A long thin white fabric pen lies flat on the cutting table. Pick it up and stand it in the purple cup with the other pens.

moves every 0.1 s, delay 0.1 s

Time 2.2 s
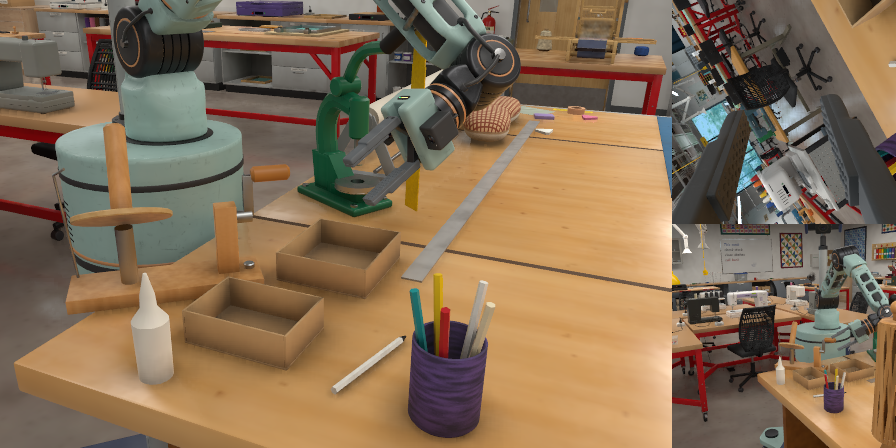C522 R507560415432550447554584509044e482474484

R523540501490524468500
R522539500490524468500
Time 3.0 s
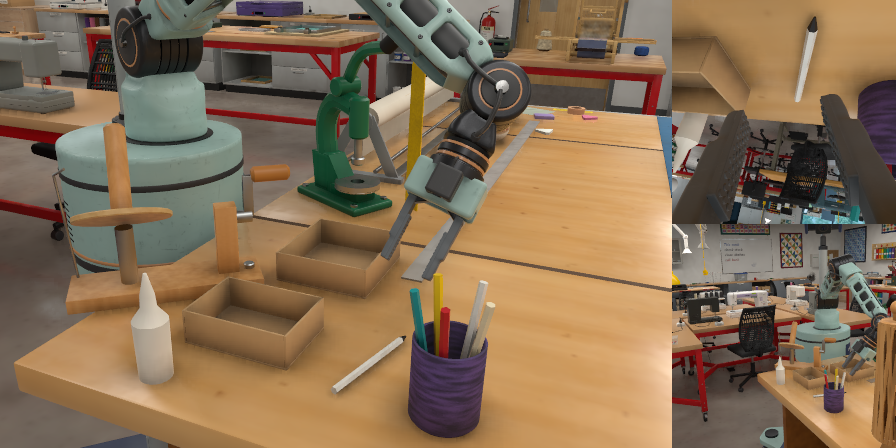C522 R521587414459584464584519449044e480482476

R507524496494516479500
R502523496496510487500
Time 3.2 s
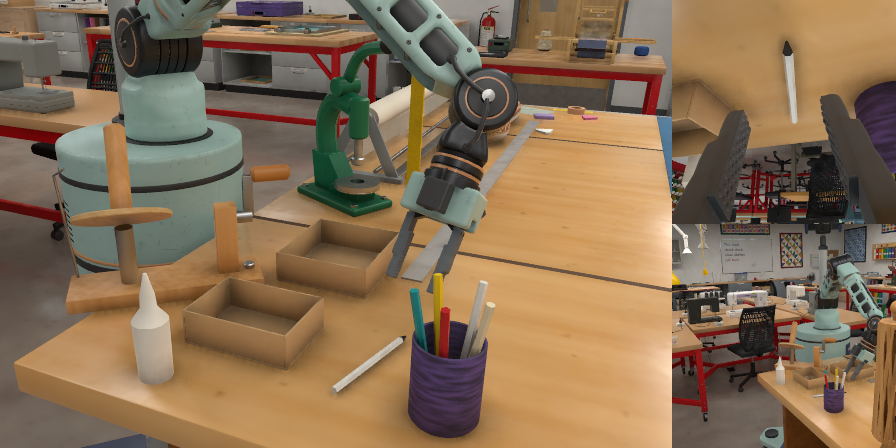C522 R522591414467588464579505439044e479481475

R500518496
R499511498
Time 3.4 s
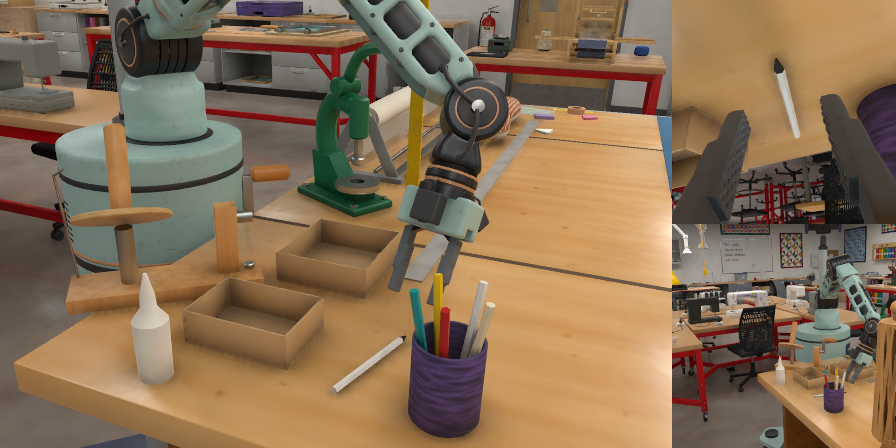C522 R522595413470588464577500436044e479482475

hold
R500500500
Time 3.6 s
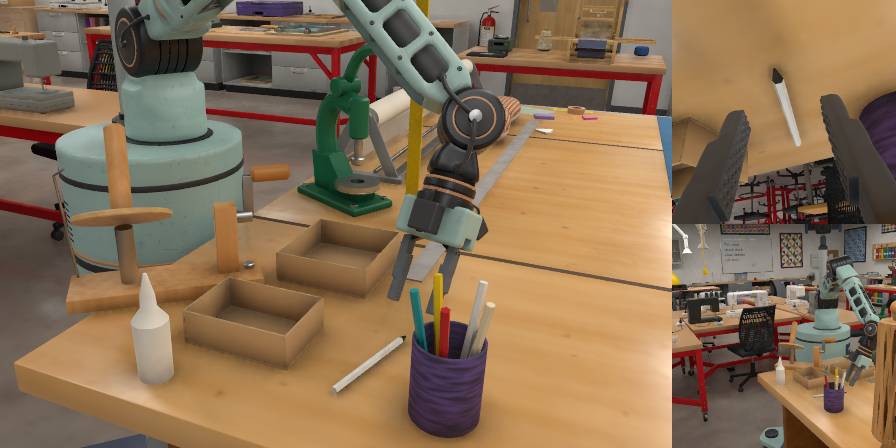C522 R522596413470589464577500436044e479483474

hold
R500500500500500500474
R497506497500499500500e497504495
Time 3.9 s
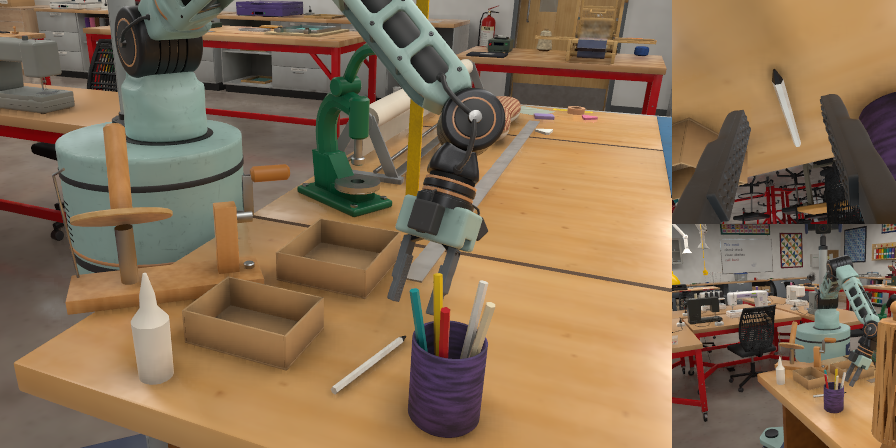C522 R522596412470589464577500436044e479483474

R492516492e497510491
R488523489e497514489
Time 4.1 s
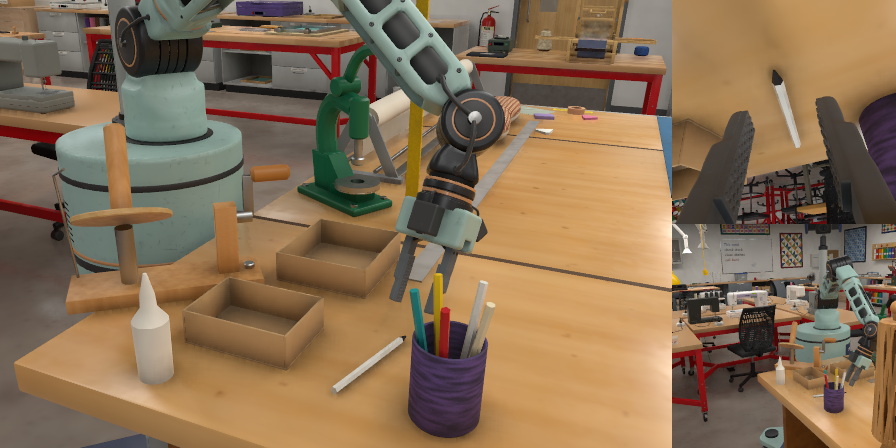C522 R521598411470588464577500437019e479484473

R488524489500499500500
R490520491
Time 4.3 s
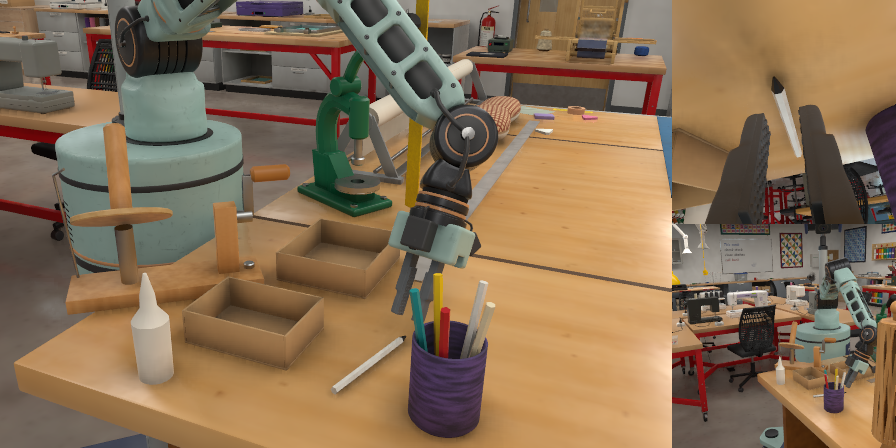C522 R519603409471588464578500437018e478487471

R492516493
R495513494
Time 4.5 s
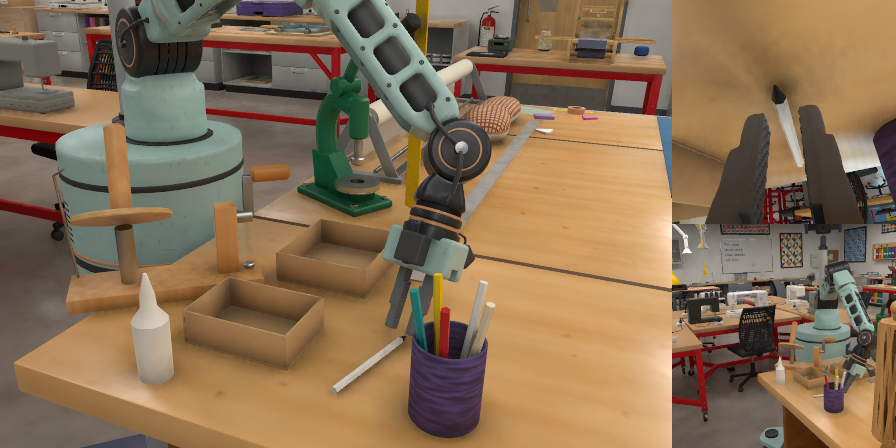C522 R518606408471588464578500437018e478489470

R497510496
R498506497
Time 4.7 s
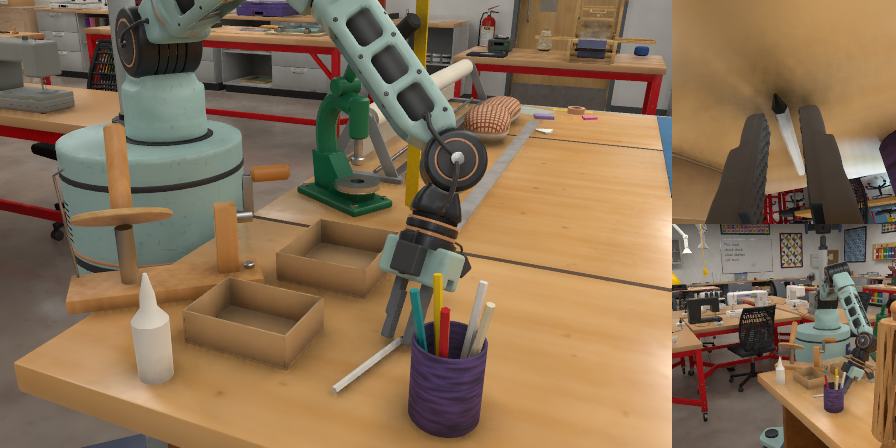C522 R517608407471588464578500437018e479490470

hold
hold
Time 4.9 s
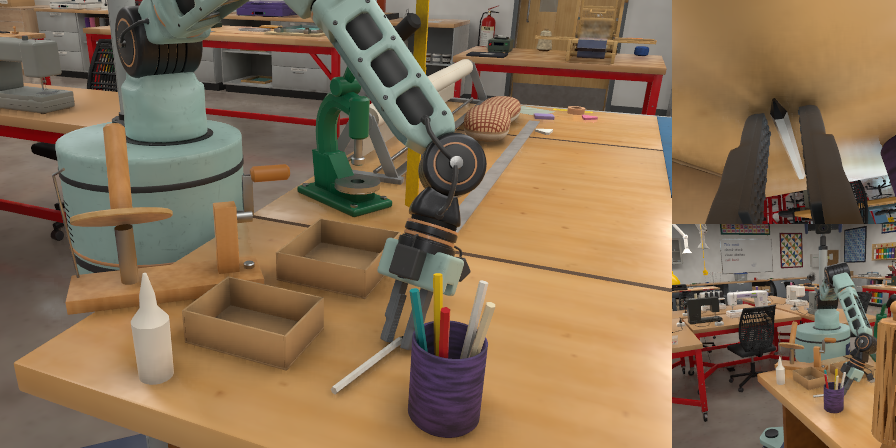C522 R517608407471588464578500437018e479491469

R499502499500500500491
R499502499500500500491
R499502499500500500491
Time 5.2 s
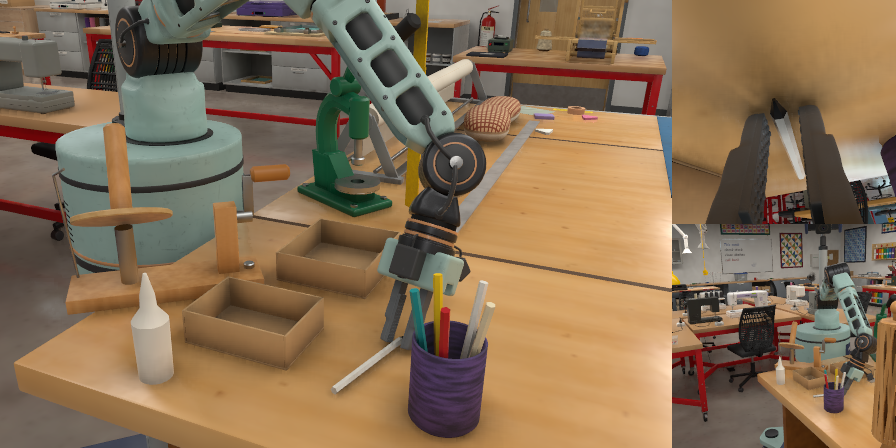C522 R517608407471588464578500437017e479491469

hold
R500500501500500500491
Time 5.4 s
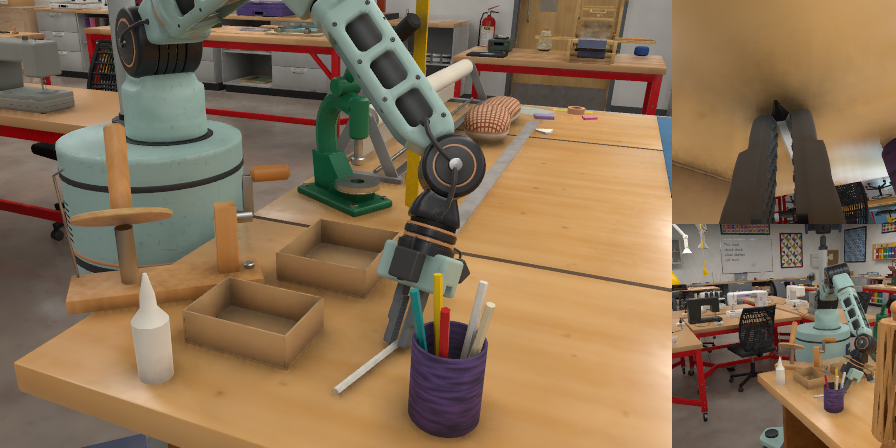C522 R517608407471588464578500437009e479491469

hold
R500498501
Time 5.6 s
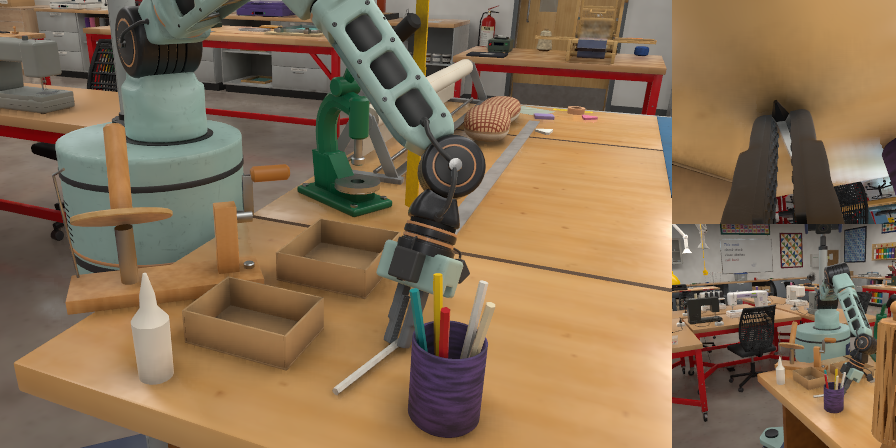C522 R517609407471588464578500437008e479491469

R500490500
R500479500501501498500
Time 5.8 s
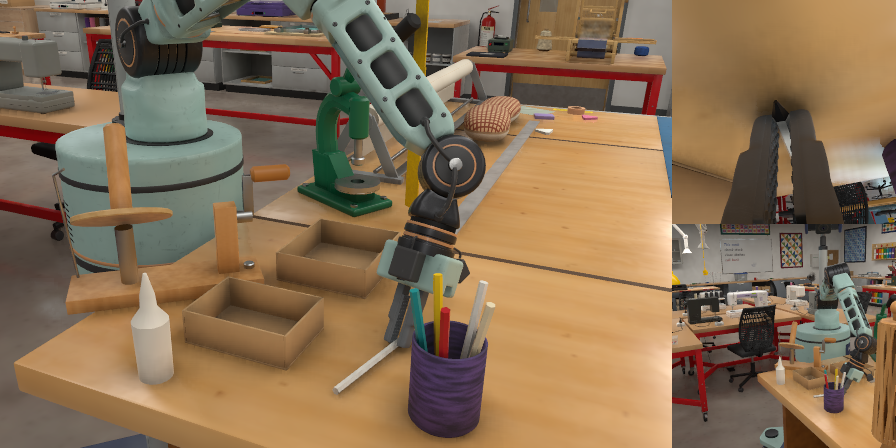C522 R517608407471588464578500437008e478490470

R501465500503503494500
R503454499505506489500e471468497
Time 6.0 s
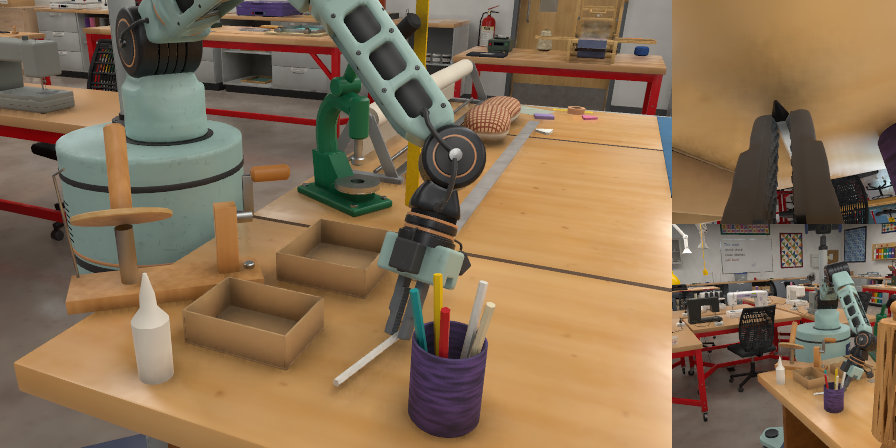C522 R517603407473590465577499437008e476486470

R505445497507509485500e462465495
R506439495509510482500e457466494
